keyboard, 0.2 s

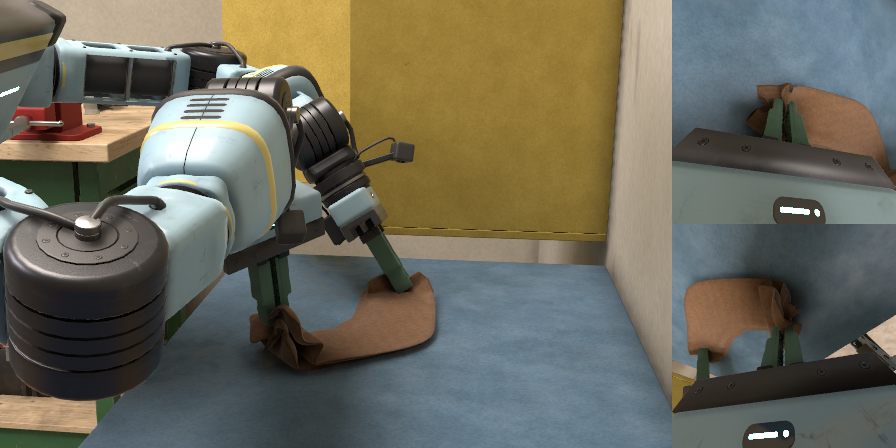R -63 318 885, 7 97 23, -80 20 -57, 5. L 78 350 1075, 52 83 -22, -12 -18 -98, 7. Base. Camera 370, 0 25 97, 100 0 0

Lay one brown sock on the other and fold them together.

R> d23 r11 w19 q4 x5 L> x1
